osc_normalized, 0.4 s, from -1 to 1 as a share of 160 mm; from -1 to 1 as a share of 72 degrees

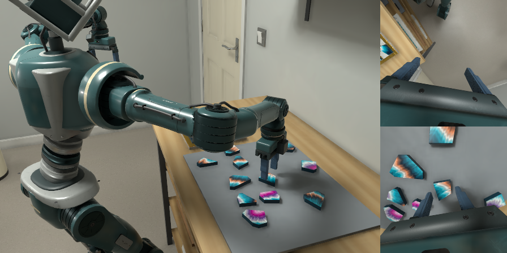R 349 -530 48, 0 0 -100, 100 3 0, 55. L 354 254 258, 0 0 -100, -23 97 0, 110. Base. Camera -420 -891 619, 67 59 -45, 65 -76 -4

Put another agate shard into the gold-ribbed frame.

[0.000, 0.000, -0.098, 0.000, 0.000, 0.000, -0.01, 0.000, 0.000, 0.000, 0.000, 0.000, 0.000, -1.00, 0.000, 0.000, 0.000]
